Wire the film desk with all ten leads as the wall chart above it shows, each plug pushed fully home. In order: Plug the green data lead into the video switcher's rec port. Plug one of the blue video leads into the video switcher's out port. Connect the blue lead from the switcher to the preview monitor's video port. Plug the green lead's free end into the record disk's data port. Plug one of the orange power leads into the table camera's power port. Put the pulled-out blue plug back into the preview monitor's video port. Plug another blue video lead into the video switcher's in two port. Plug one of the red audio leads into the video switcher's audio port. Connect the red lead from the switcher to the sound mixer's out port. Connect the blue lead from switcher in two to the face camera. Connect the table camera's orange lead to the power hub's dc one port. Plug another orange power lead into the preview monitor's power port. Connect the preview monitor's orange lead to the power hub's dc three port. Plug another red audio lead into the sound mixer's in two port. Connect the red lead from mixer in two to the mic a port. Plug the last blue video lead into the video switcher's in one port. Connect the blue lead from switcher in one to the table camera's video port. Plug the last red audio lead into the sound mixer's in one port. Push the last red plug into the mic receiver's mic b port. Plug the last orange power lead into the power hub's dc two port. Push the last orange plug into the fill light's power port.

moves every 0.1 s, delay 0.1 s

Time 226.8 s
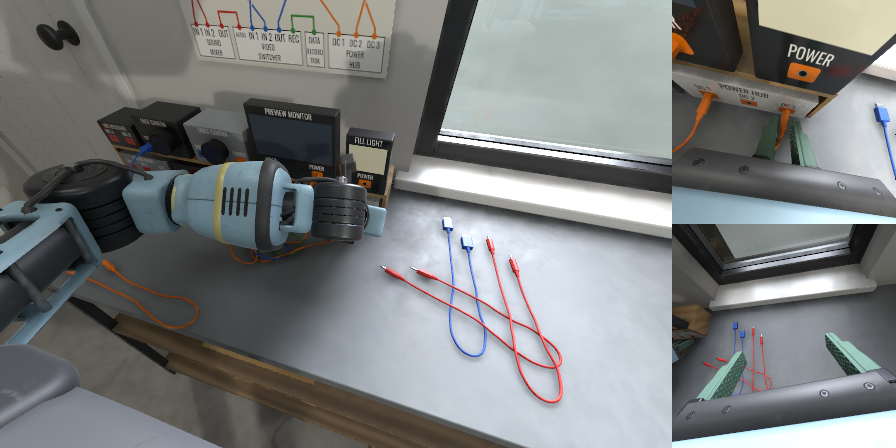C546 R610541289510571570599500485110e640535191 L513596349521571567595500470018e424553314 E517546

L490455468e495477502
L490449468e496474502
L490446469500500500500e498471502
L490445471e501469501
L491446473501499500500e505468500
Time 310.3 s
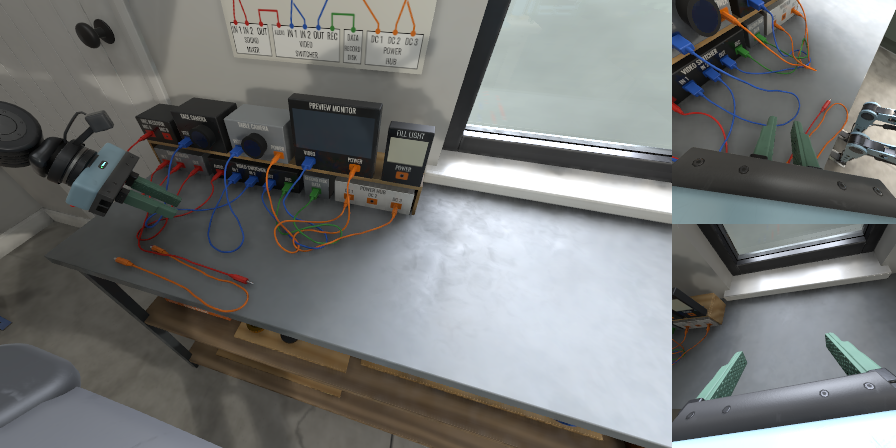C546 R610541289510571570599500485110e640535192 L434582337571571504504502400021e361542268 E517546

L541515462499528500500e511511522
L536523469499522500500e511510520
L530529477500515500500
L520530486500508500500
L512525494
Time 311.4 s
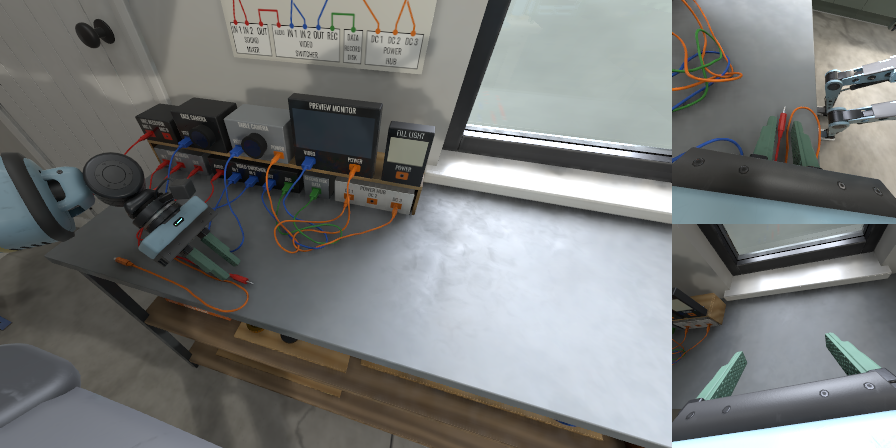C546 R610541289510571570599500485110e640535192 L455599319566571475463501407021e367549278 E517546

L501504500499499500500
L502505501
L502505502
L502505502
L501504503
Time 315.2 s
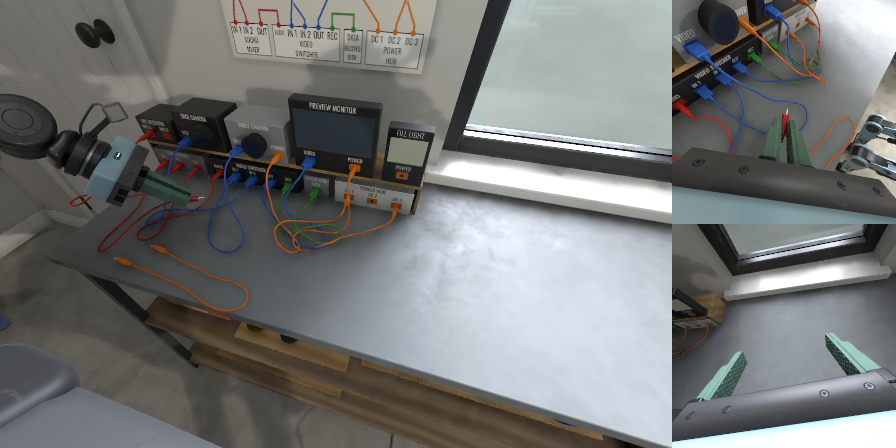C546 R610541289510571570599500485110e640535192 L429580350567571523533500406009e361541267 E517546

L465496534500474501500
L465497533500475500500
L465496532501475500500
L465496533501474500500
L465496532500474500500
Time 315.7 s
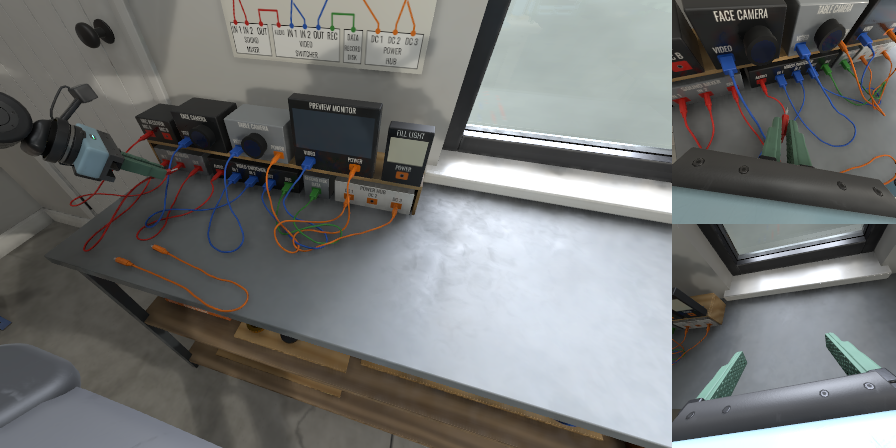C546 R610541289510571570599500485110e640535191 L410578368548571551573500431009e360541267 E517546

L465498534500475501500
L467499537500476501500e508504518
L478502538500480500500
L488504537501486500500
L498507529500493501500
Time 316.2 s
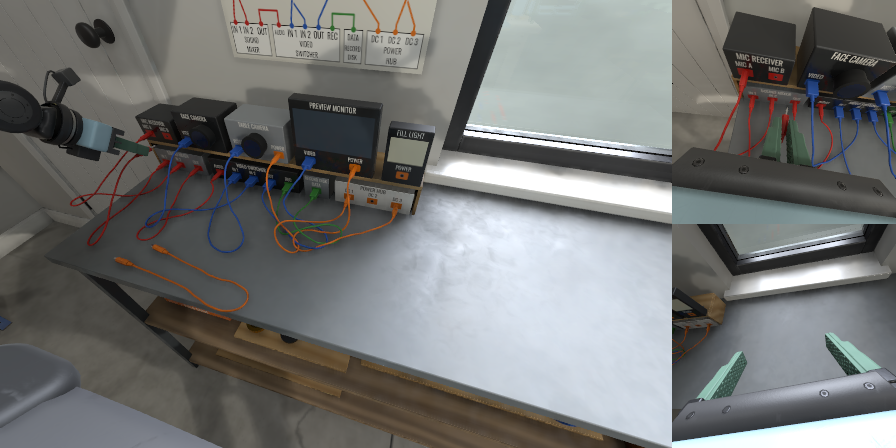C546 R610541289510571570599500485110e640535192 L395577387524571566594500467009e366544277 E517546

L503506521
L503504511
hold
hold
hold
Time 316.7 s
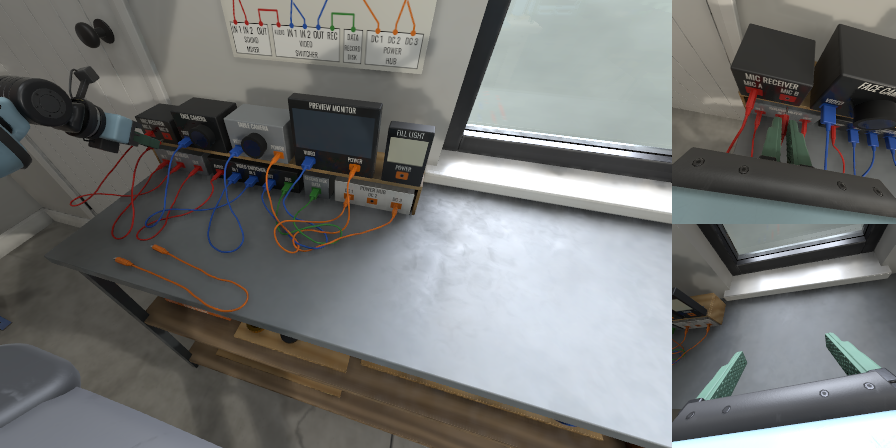C546 R610541289510571570599500485110e640535192 L395579395520571567596501470009e370546282 E517546

hold
L501500501
L501500503501499499500
L501499505
L501499505501499499500
L502499505
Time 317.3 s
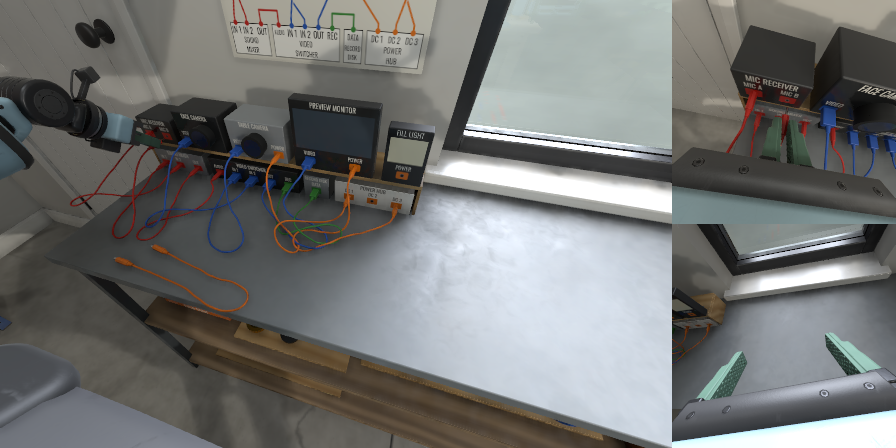C546 R610541289510571570599500485110e640535192 L395579397520570568596500472009e371546283 E517546

L502500505
L501500505
L501500505
L502500505
L502500505
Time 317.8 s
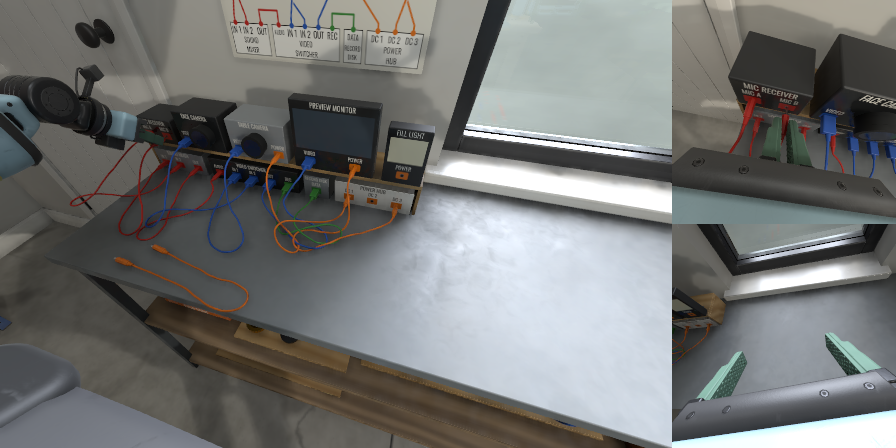C546 R610541289510571570599500485110e640535192 L396579399520570568596500472009e373547286 E517546

L503499506
L503499506
L504500507
L504500507
L504500508
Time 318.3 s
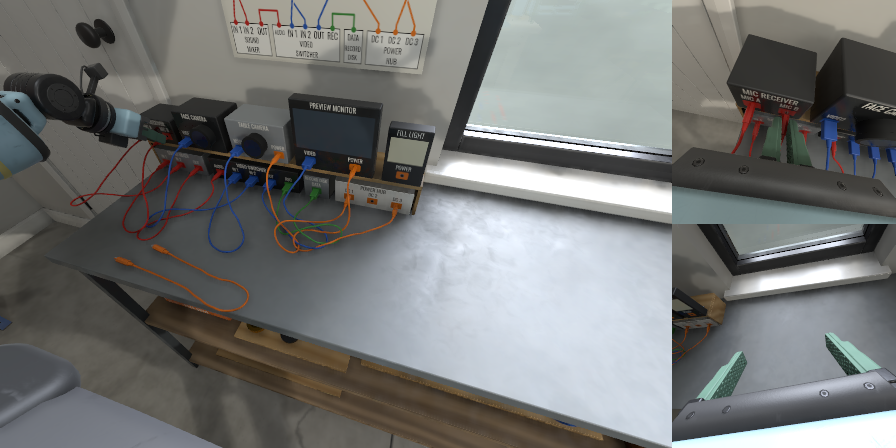C546 R610541290510571570599500485110e640535192 L396579401520571568596500472009e374547288 E517546

L504500509
L504500511
L504500510
L501500501501500500500
hold
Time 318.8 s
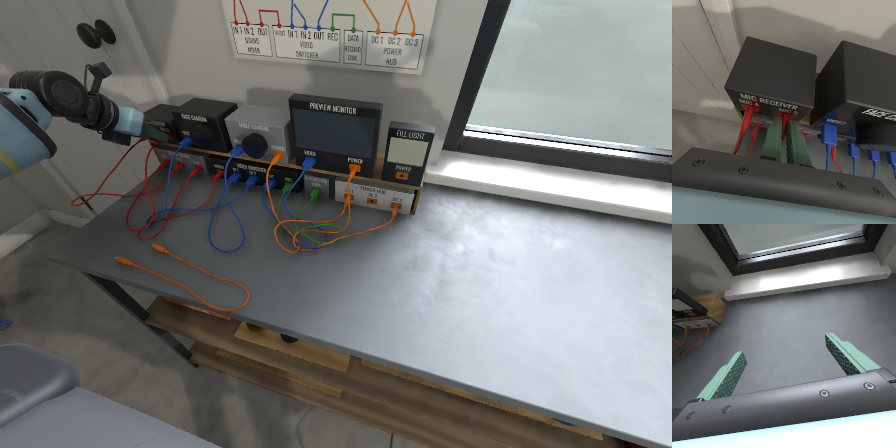C545 R610541290510571570599500485110e640535192 L397579402520571567596499472009e376547290 E517546

hold
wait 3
L500500500500500500500
hold
hold
hold
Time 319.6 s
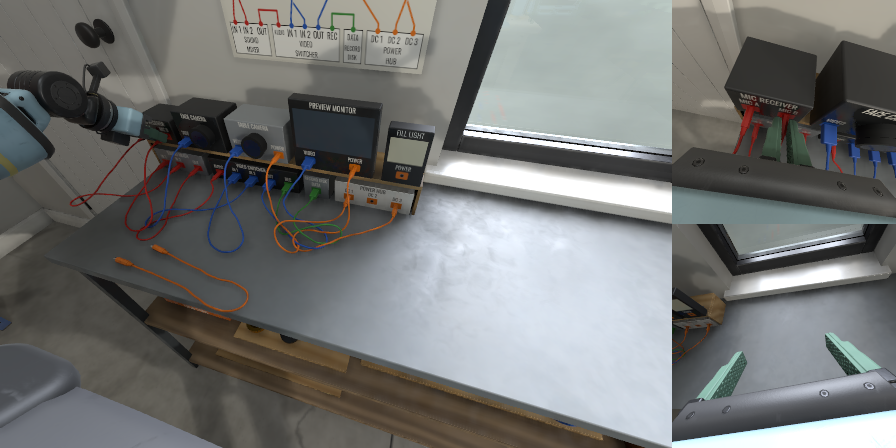C546 R610541289510571570599500485110e640535192 L396579402520571568596500472009e375547289 E517546

L500500500500500500518
hold
hold
hold
L500498498
L498490489502500500500
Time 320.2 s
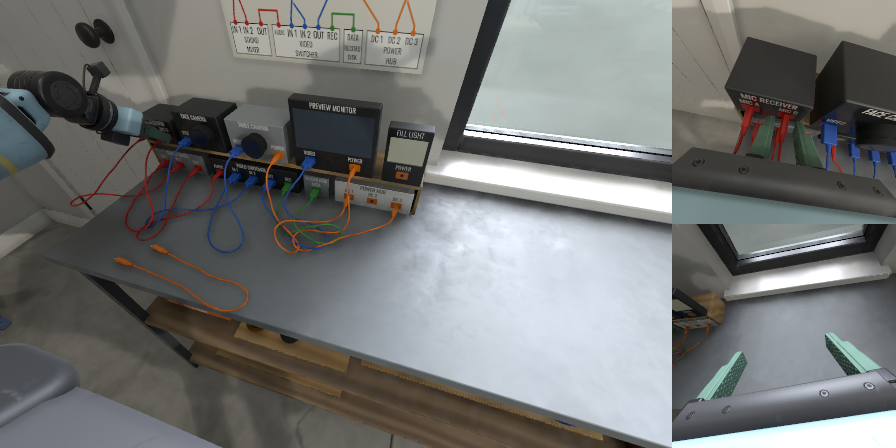C546 R610541289510571570599500485110e640535191 L396579401520571567596500472027e375547288 E517546

L495481477502498500500
L495478464501492499500
L498482457500486499500
L501493456500480500500
L504504459499476500500
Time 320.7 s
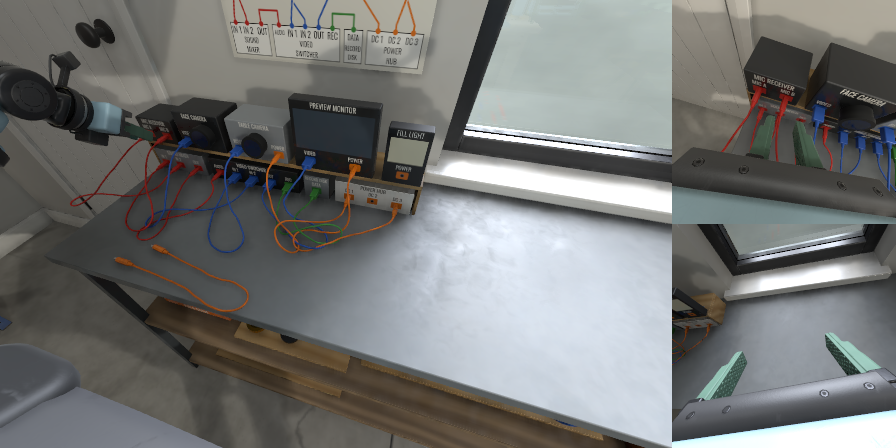C546 R610541290510571570599500485110e640535192 L395571383506569572600500492027e363542273 E517546

L506510461499474499500
L507511461500473499500
L507512459500472499500
L507512459499472499500
L508512459499472500500
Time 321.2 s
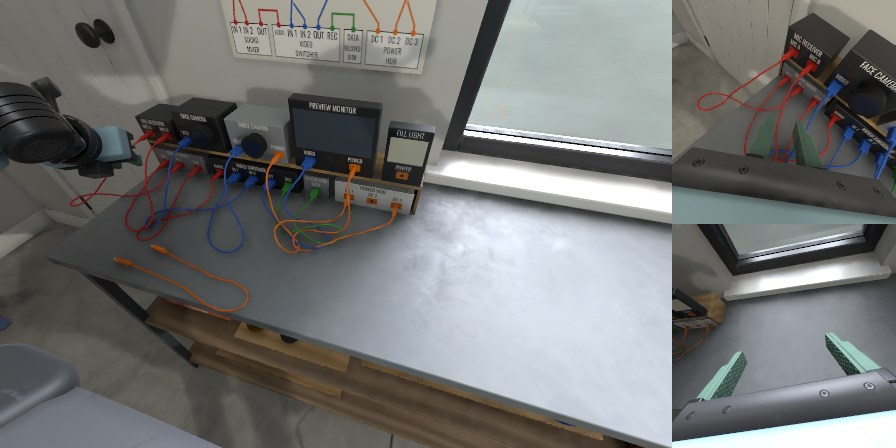C546 R610541289510571570599500485110e640535192 L398575363475570567593498536027e361541269 E517546

L508513458499472500500
L508512457499472500500
L508512458499472500500e511507520
L506510468500479500500e509506515
L504506481500487500500
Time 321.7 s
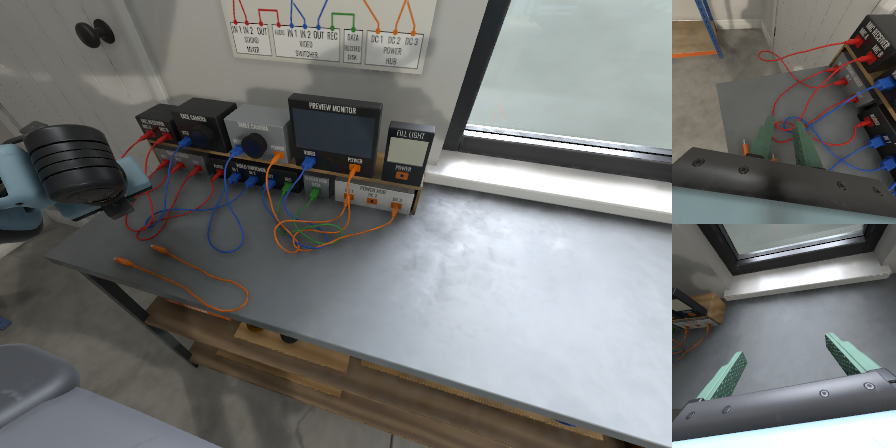C546 R610541289510571570599500485110e640535192 L402581340445570546563497578027e365545276 E517546

L502506486499490500500
L503506488499492500500e506501508
L504506488499492500500e504491508
L503505488499492500500e504483508
L501507488500492500500e504482507
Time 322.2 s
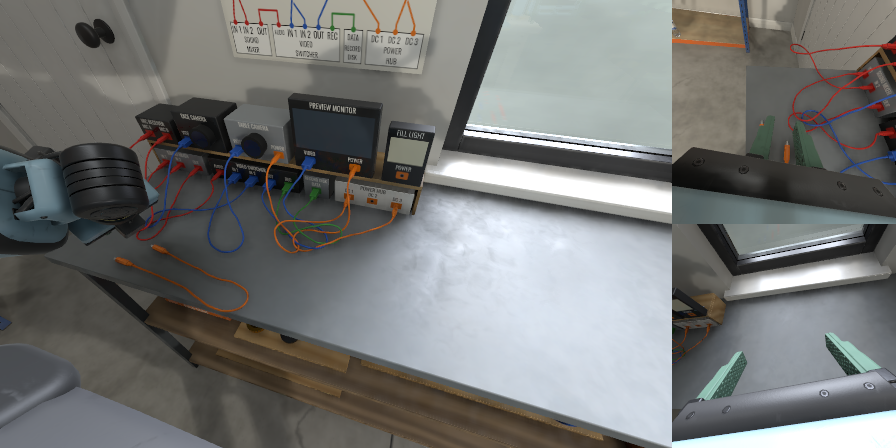C546 R610541289510571570599500485110e640535192 L404584333439570537551498586027e368542280 E517546

L498519485500489500500e504493506
L495531484499488500500e502504504
L493533491499492500500e501506502
L493526499e499506499
L496514501500499499500
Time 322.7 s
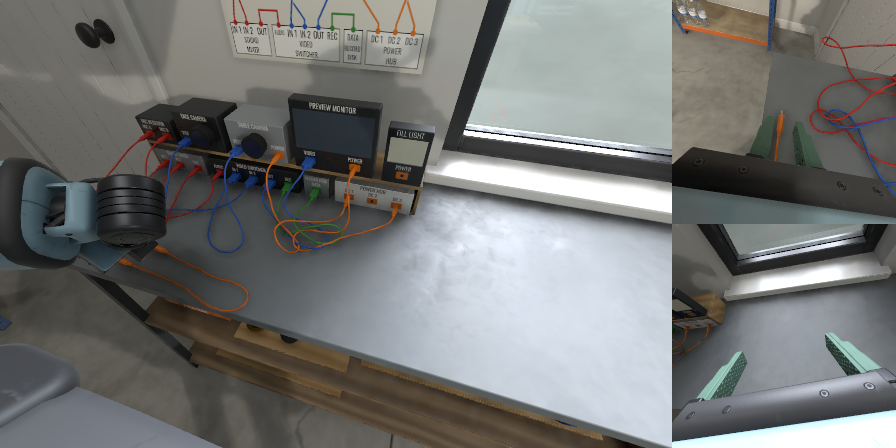C546 R610541289510571570599500485110e640535191 L402597327434570527536498593027e369542282 E517546

hold
L500500500500500500500
hold
hold
L500502500499499500500
L500504500
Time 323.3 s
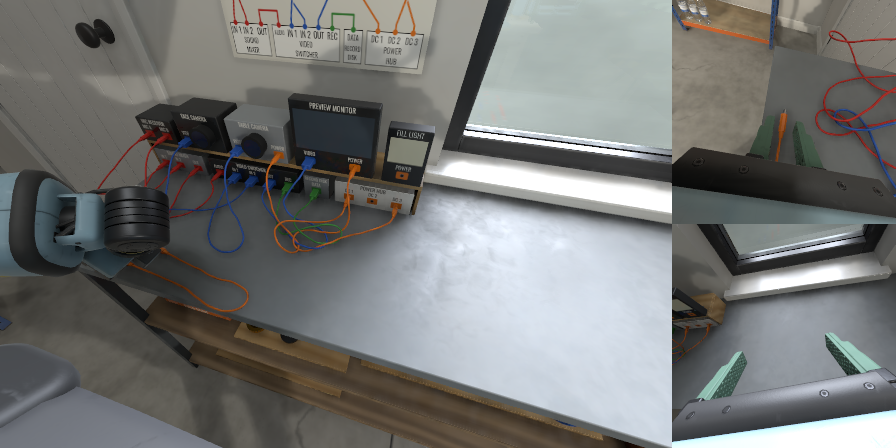C546 R610541289510571570599500485110e640535192 L401600327434571525535499594027e369543282 E517546

L499505500499499501500
L499506500
L499506500
L498505500
L497504501
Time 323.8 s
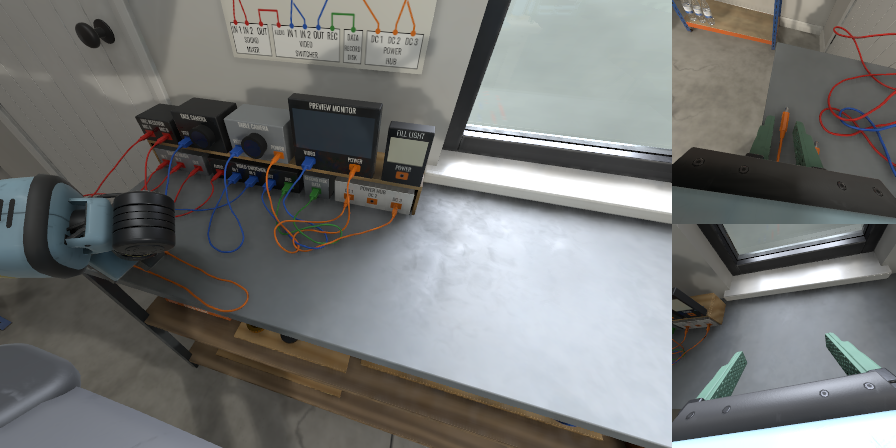C546 R610541289510571570599500485110e640535192 L400603327433570524534500594027e370544283 E517546

L497504501
L497504501
L497504501
L497504502
L500500500
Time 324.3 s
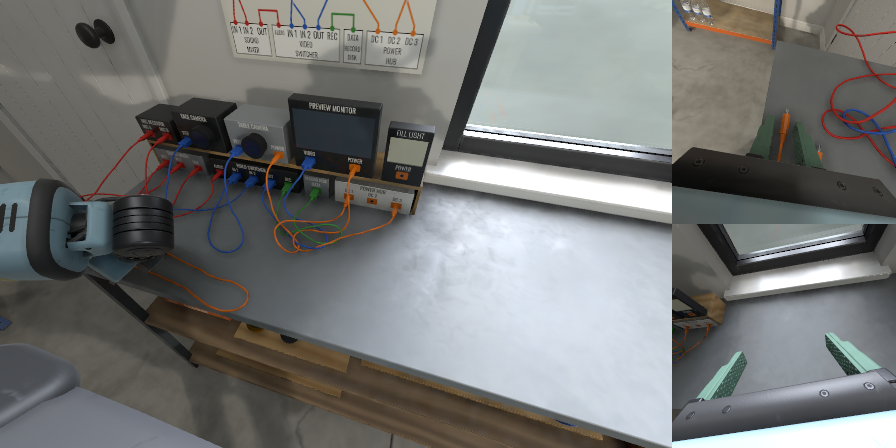C546 R610541290510571570599500485110e640535192 L399604328433570524534500594027e369544282 E517546

hold
hold
hold
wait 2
L500500500500500500473
hold
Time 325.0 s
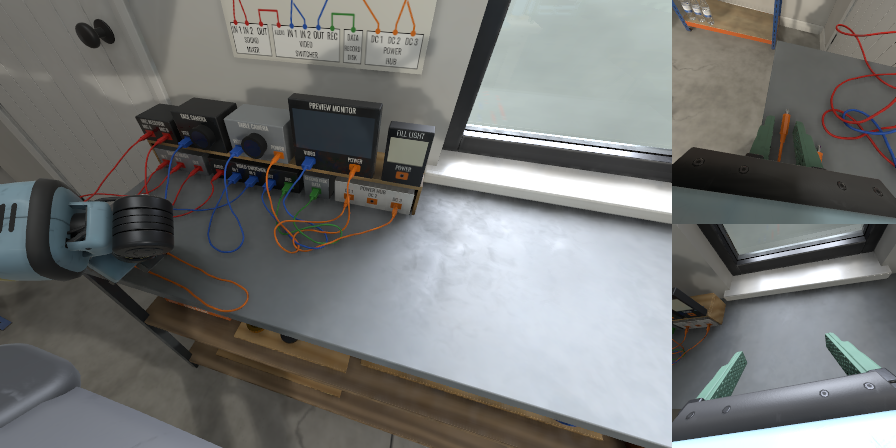C546 R610541289510571570599500485110e640535192 L399604328433570524534500594020e369544282 E517546

hold
hold
L501498500
L503487500
L505476499
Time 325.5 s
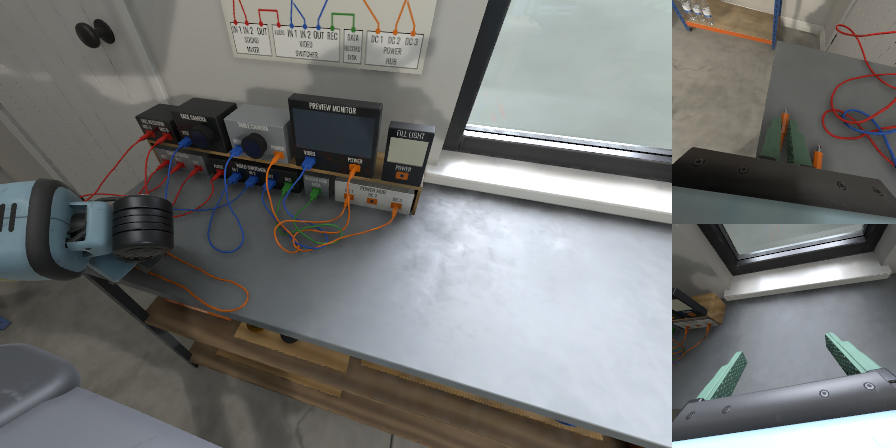C546 R610541289510571570599500485110e640535191 L399603328433570524534500594009e369544282 E517546

L508472499499501500500
L511472500499502500500e502484505
L513473500500503500500e505475508
Re500501500 L522472502500506500500e511472513
L535471504500510500500e520472519
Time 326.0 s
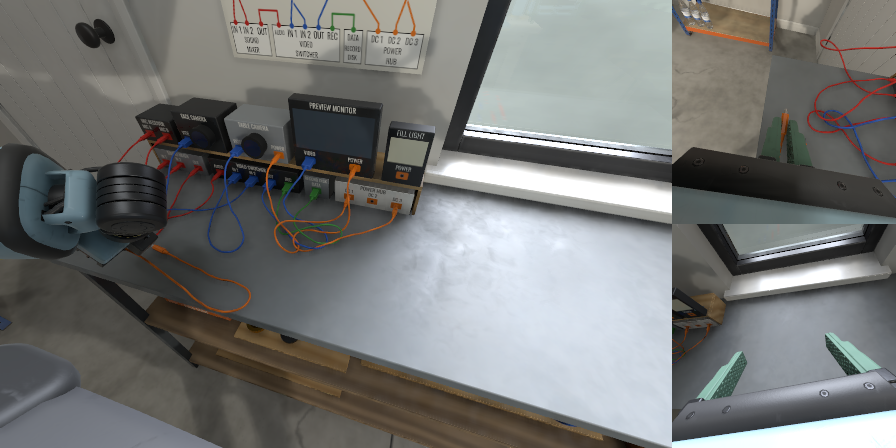C546 R610541289510571570599500485110e640535192 L405588328435571527538500593009e372534285 E517546

L546476506500514500500e526475525
L552484508500517500500e531481527
L555490509500518500500
L555492508500518500500e538486526
L556492508500518499500e539477521
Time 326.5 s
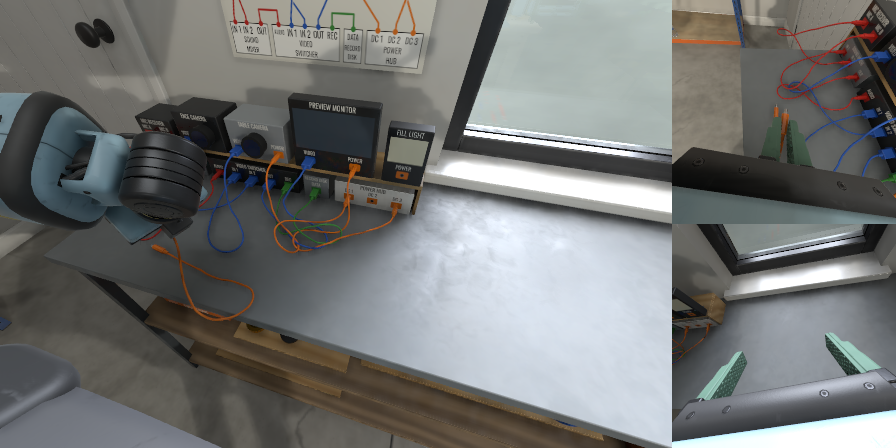C546 R610541289510571570599500485110e640535192 L432578331445570545563500578009e389523300 E517546

L556492508500518499500e539479518
L556493507500518500500e538487517
L556494506500518500500e538490515
L557497504500518500500e539492513
L558499503500518499500e538495511
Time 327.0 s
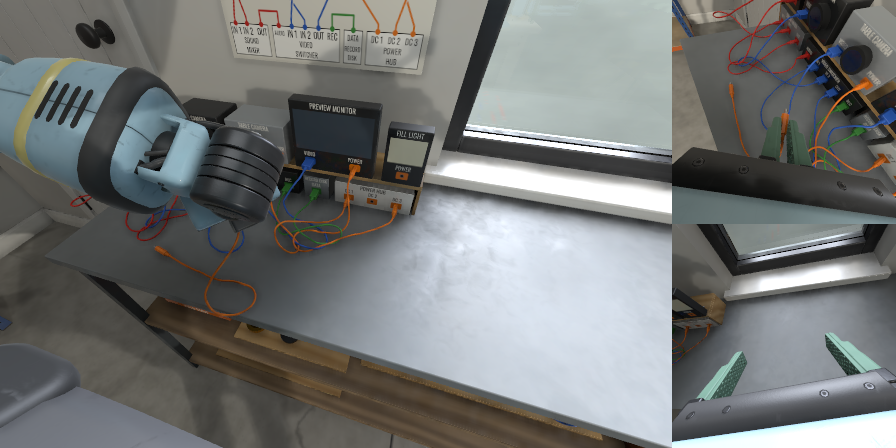C546 R610541289510571570599500485110e640535192 L466574335464570561587500550009e411516308 E517546

L557501501500517499500e537499510
L556502499500516499500e539500508
L557503498500516500500e539499506
L558504498500517500500e538500504
L557506502500518499500e533504503
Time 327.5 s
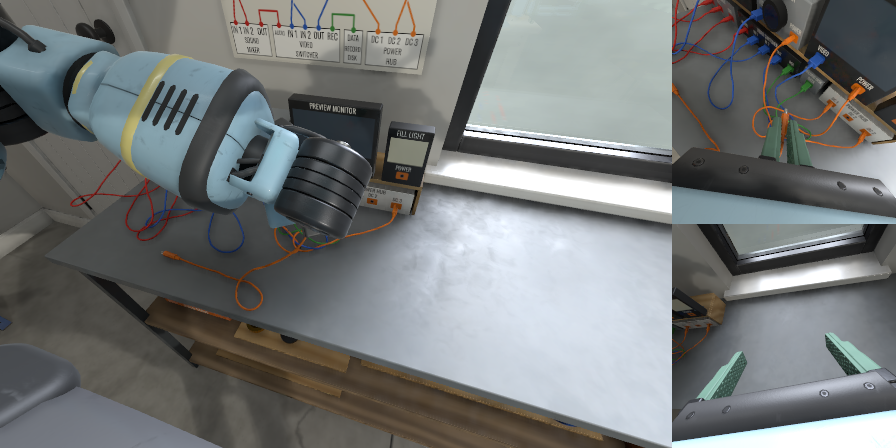C546 R610541289510571570599500485110e640535192 L497576335485571569598500521009e433515312 E517546

L554509506500521499500e524513504
L544515515500524500500
L531521524500525500500
L520526531500522499500
L512532534500517499500
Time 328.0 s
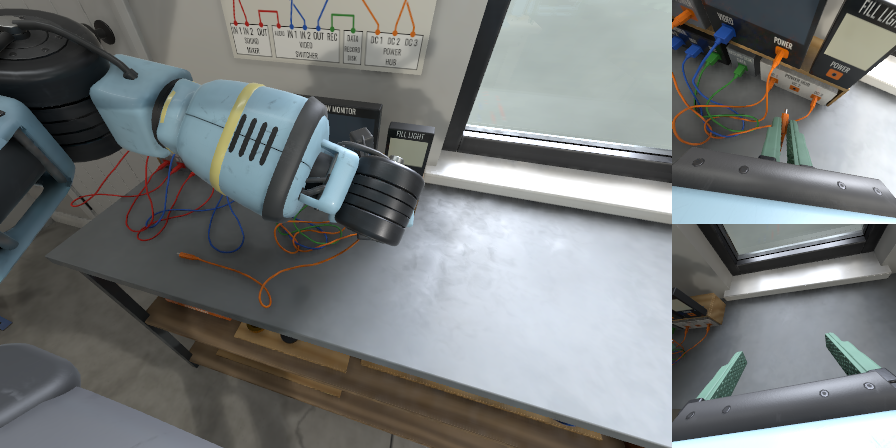C546 R610542290510571570599500485110e640536192 L519585344514571569598500480009e438524315 E517546

L506533533500510499500e494519503
L502530528
L499523521500501500500
L496518515
L496511509
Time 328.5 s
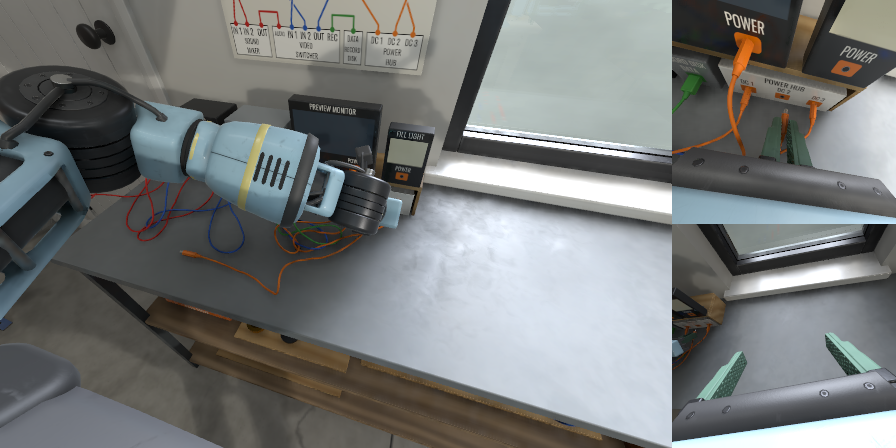C546 R610542290510571570599500485110e640536192 L520600358521571567596500471009e437533316 E517546

hold
hold
hold
hold
L500499503
L500498505
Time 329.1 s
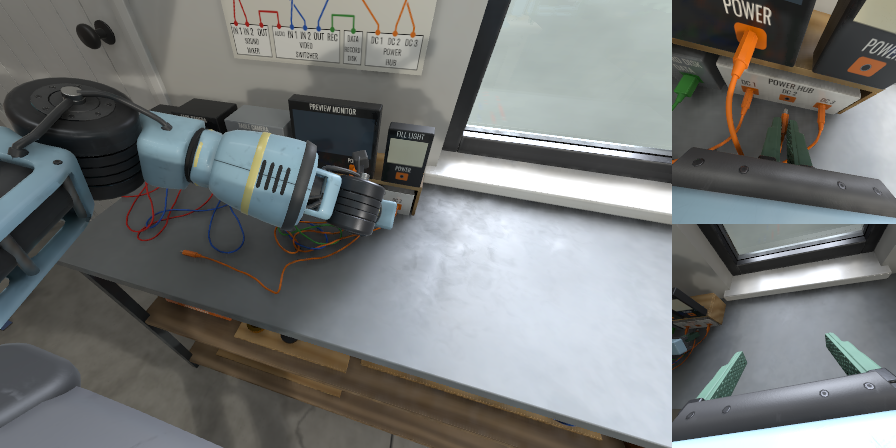C546 R610542290510571570599500485110e640536192 L520601359521571567596500471009e437534316 E517546

L501498505
L501499505
L502500505
L502500505
L502500505
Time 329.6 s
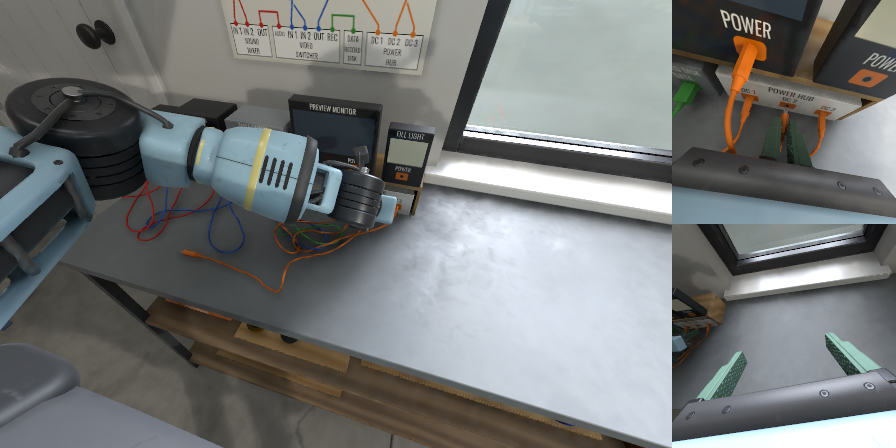C546 R610542290510571570599500485110e640536192 L520600362521571567596500471009e438534316 E517546

L501500505
L501500505
L502500507
L502500508
L502500509
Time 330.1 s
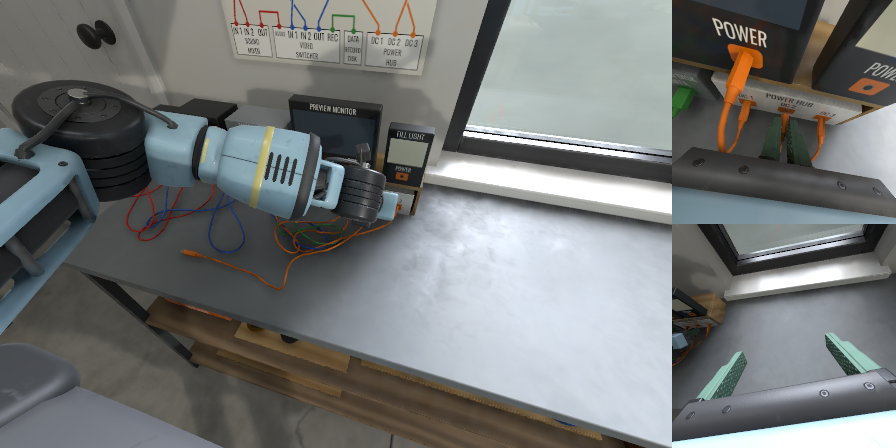C546 R610542290510571570599500485110e640536192 L521600364520572567596500471009e439535316 E517546

L503500510
L503500511e504498500
L503500511
L503499511
hold
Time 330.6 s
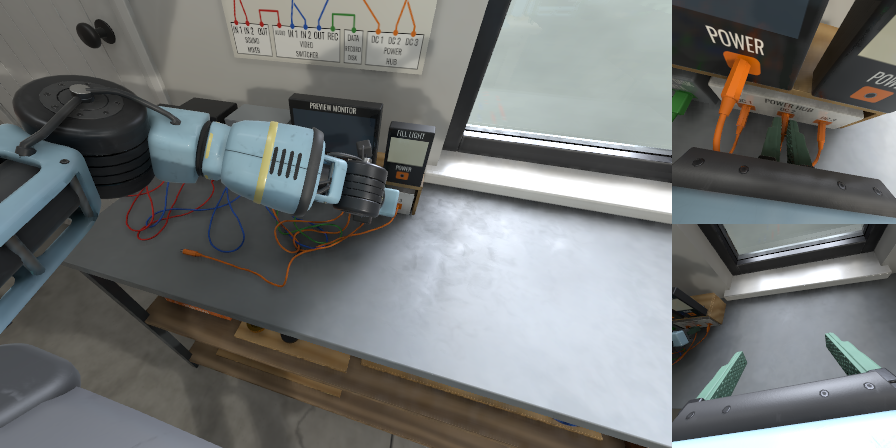C546 R610541290510571570599500485110e640535192 L521600365520573566596500471009e440534316 E517546

L501500501501500499500
R501502502
hold
L501500502501501500500
hold
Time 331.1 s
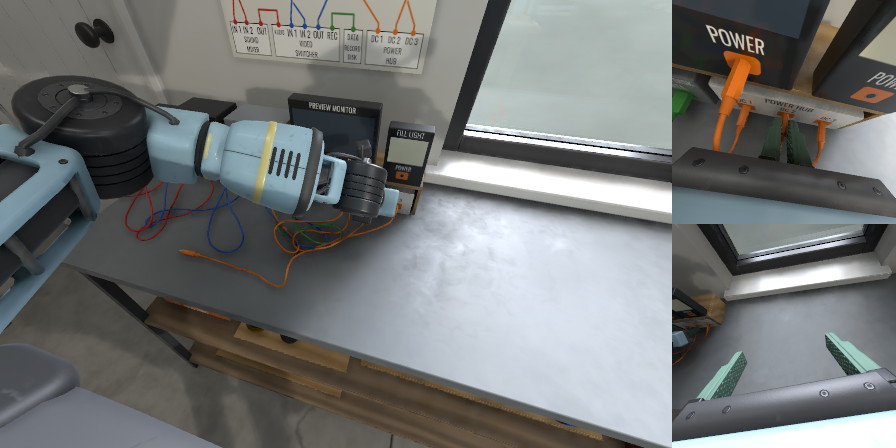C546 R610541290510571570599500485110e640535192 L521600365520572566596500472009e439534316 E517546

hold
L500500500500500500500
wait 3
L500500500500500500517
hold
hold
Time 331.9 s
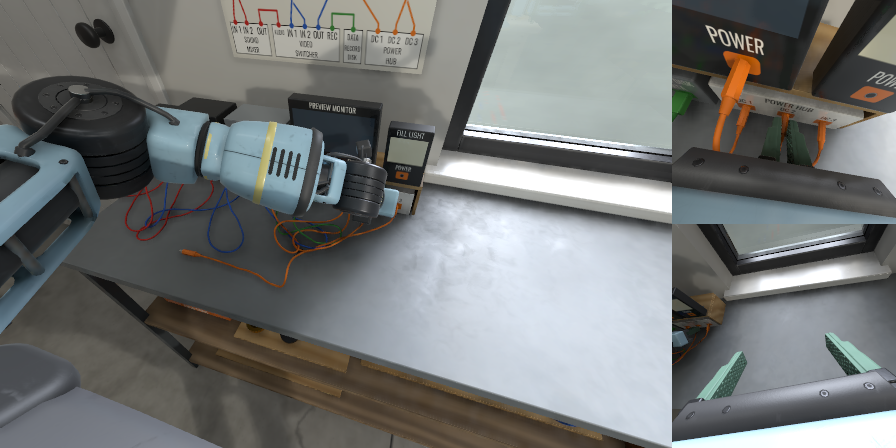C546 R610541289510571570599500485110e640535192 L521600364520572566596500471026e439534316 E517546

hold
L500497497501500500500
L498487489502500499500
L495475478
L491467469e485475497
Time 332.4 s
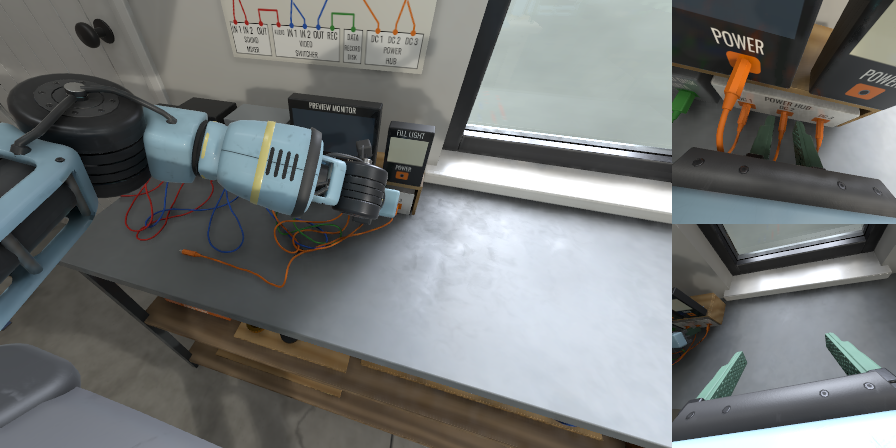C546 R610541289510571570599500485110e640535192 L520594359521571568596500471026e436531315 E517546

L489463463
L485460459
L478463460500496501500
L465475469500486500500e485481494
L455488480499477500500e488486495
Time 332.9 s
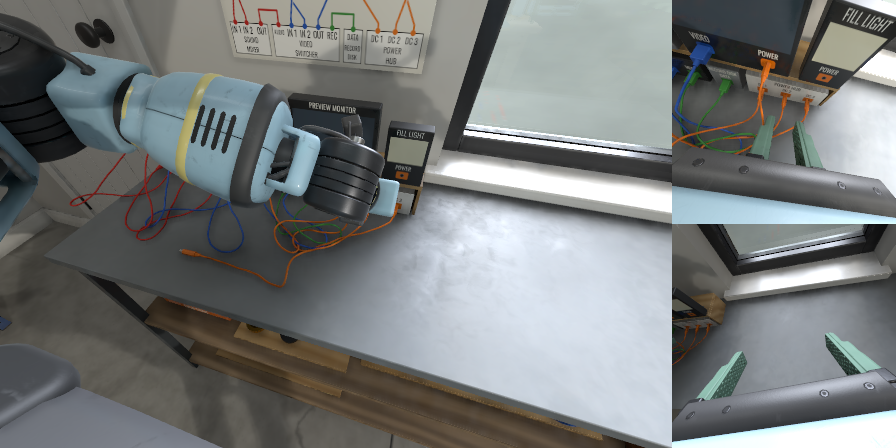C546 R610541290510571570599500485110e640535192 L509576340515570569598499480026e427518313 E517546

L451499490499473500500e490494497
L450506496500471500500e491501499
L450508498500471500500e491504499
L450509498500470500500e489507500
L451508497500471500500e488504499
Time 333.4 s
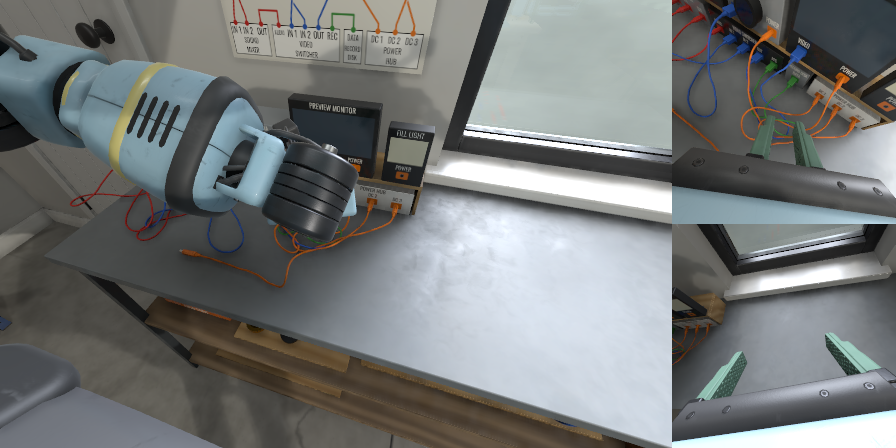C546 R610541289510571570599500485110e640535192 L483577337480571568595498530026e421518312 E517546

L450509496500470501500e489496497
L451509496500471501500e488496496
L452507496500471500500e484498495
L452507495500471500500e485495494
L452509494499471500500e481500494
